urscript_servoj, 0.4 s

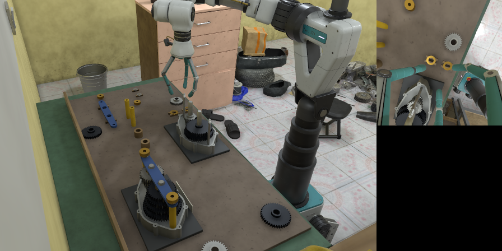R joints 107 52 -98 106 -82 89 59, 486 -182 966, 0 0 -100, -100 9 0, 68, tips 0 -41 200, 35 20 199, -35 20 199. Torso joints 314. Base. Camera 870 830 1563, -31 -76 -57, -93 37 1
servoj([1.8611, 0.9029, -1.7168, 1.8446, -1.4329, 1.5618, 1.0251])
rq_move(156)
set_thumb([0.000, -0.041, 0.200])
set_index([0.035, 0.020, 0.199])
set_middle([-0.035, 0.020, 0.199])
set_torso([0.314])
set_base([0.000, 0.000, 0.0000])

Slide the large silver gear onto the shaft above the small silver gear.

servoj([1.7886, 1.0865, -1.7600, 1.8685, -1.5213, 1.4966, 0.8589])
